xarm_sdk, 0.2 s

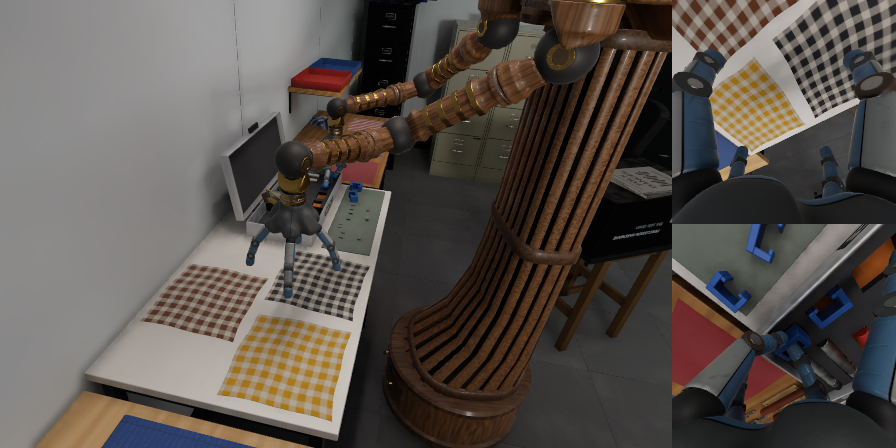R 587 -392 893, 0 1 -100, 98 -19 0, 5, tips 0 -6 178, 146 0 158, 0 19 180, -110 0 179. L 670 385 1000, 0 0 -100, 0 -100 0, 195, tips 0 110 179, 110 0 179, 0 -110 179, -110 0 179. Base. Camera 577 1213 1640, -1 -85 -53, -100 -3 6
right.set_servo_cartesian([587.3, -392.3, 892.8, -179.7, -0.3, 79.3])
right.set_gripper_position(20)
right.move_thumb(0.0, -5.8, 178.1)
right.move_index(145.6, 0.0, 157.8)
right.move_middle(0.0, 18.5, 180.2)
right.move_ring(-109.6, 0.2, 178.9)
left.set_servo_cartesian([670.2, 385.2, 1000.3, -179.9, 0.1, 0.1])
left.set_gripper_position(850)
left.move_thumb(0.0, 109.7, 178.9)
left.move_index(109.8, 0.0, 178.8)
left.move_middle(0.0, -109.8, 178.8)
left.move_ring(-109.8, 0.0, 178.8)
base.move(0.0, 0.0, 0.0)

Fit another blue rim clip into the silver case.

right.set_servo_cartesian([587.3, -392.2, 889.5, -179.8, -0.2, 79.3])
right.set_gripper_position(0)
right.move_thumb(0.0, 3.0, 171.9)
right.move_index(145.5, 0.0, 157.9)
right.move_middle(0.0, 6.7, 174.3)
right.move_ring(-109.8, 0.2, 179.3)
left.set_servo_cartesian([670.0, 385.2, 1000.3, -179.9, 0.0, 0.1])
base.move(0.1, -0.1, 0.0)
